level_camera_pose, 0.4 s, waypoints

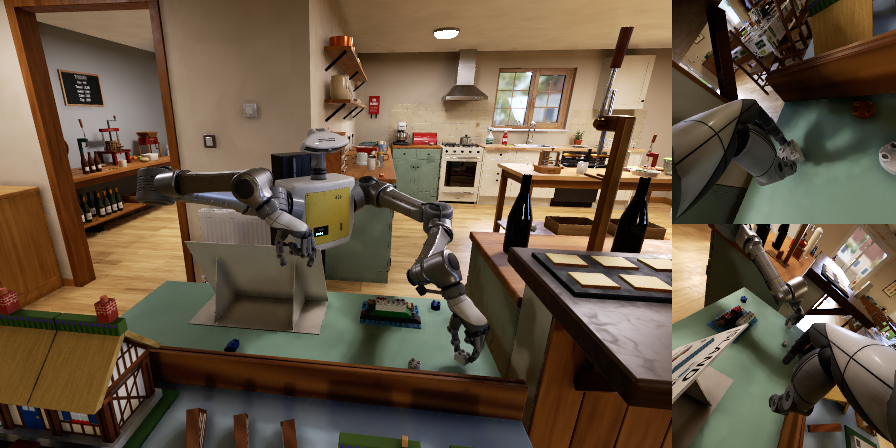R -102 375 846, 0 100 1, 99 0 -13, 35, tips 13 15 134, 16 85 135, 7 47 80, -11 44 71. L 340 596 758, 0 100 -1, -58 0 81, 13, tips 15 -29 134, 17 -70 135, 7 -47 73, -11 -43 65. Base. Camera 637, 0 30 95, 100 0 0
R474594461500600501599500487035t500500500i500500500m500500500r500500500 L585649439500600499442500581013t500500500i500500500m500500500r500500500 B500500500

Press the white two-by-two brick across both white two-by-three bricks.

R474594462500600501599500487035 L571639457500600500467500594000t505460482i508542478m500500496r500498496
